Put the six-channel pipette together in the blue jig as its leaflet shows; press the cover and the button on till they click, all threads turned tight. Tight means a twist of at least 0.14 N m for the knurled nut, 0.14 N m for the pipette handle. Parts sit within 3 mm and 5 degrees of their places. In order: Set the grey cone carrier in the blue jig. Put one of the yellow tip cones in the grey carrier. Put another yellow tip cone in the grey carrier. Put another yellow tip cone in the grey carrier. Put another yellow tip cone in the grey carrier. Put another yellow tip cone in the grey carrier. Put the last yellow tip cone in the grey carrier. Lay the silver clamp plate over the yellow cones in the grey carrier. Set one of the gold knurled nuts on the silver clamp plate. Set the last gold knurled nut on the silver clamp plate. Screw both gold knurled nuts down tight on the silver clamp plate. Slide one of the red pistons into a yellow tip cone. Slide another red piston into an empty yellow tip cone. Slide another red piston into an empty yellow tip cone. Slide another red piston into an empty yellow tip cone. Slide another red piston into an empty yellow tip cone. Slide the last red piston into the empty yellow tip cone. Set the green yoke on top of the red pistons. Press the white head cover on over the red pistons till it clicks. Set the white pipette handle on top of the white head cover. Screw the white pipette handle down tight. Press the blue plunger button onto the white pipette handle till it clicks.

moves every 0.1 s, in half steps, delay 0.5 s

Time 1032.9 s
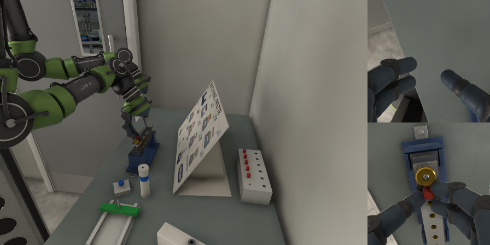C529 R462601409496600501402496520005t500487645i512511646m488509646e414544332 L452604481501599516585508448026t500522645i512479647m488479647e358548446

R499492497t500496500i500504500m500505500
R499486497t500496500i500504500m500505500
R499474497m500505501
R503464499i500502500
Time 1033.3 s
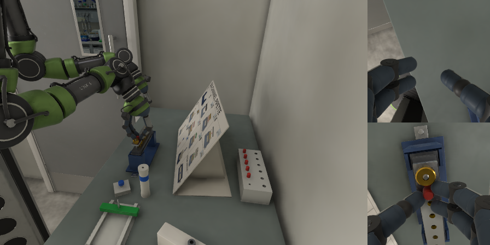C529 R462601409496600501402496520006t500487646i512511646m488509646e414544332 L452604481501599516585508448026t500522645i512479647m488479647e358548446

R517458495500506494500
R539454492503512486500m500502500
R568442488509532474500
R595430485516550461500m500501500
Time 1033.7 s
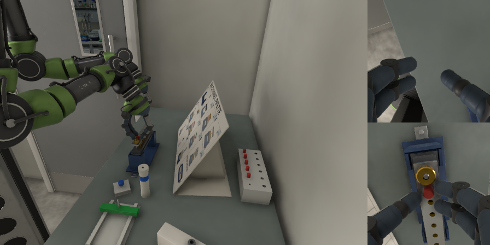C529 R462600409496600501402496520014t500483646i512515646m488513646e414544332 L452604481501599516585508448026t500522645i512479647m488479647e358548446

R610420482525572454500
R618418484532584450500
R615420486541592451500
R612424489546592453500
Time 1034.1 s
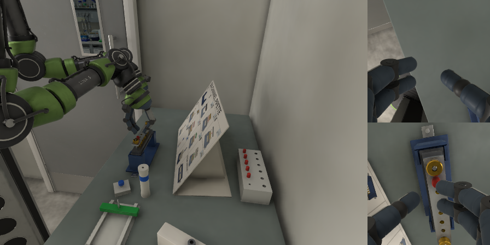C529 R466593408500600502403500523017t500482646i512516646m488516646e413544333 L452604481501599516585508448026t500522645i512479647m488479647e358548446

R606430489553592457500
R601436491560588462500
R598442492567586466500
R594446493571584472500
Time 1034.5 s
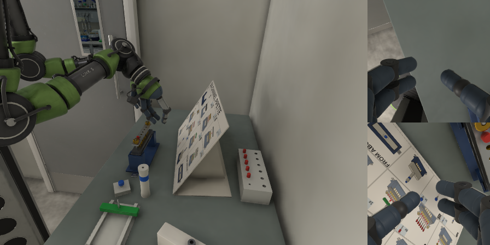C529 R484580406528596511422516560018t500482646i512516646m488517646e412545337 L452604481501599516585508448026t500522645i512479647m488479647e358548446

R590452491576582476500
R587456493581578482500
R584462491583576487500
R582466491587572493500
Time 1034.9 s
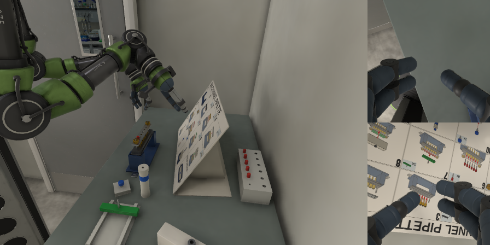C529 R503569405556581516466505594018t500482646i512516646m488517646e415547345 L452604481501599516585508448026t500522645i512479647m488479647e358548446

R578472489587570499500
R574476488590568504500
R568482488585564511500
R562488486579560515500
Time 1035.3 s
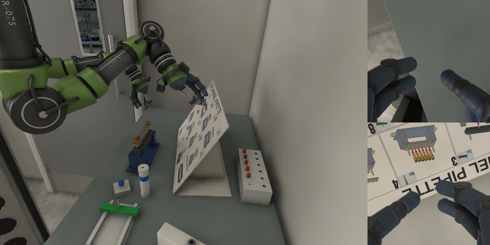C529 R519561404574565518509464593018t500482646i512516646m488517646e420548353 L452604481501599516585508448026t500522645i512479647m488479647e358548446

R555494488572556519500
R550500486565552521500
R543504486560548523500
R538508484556546526500
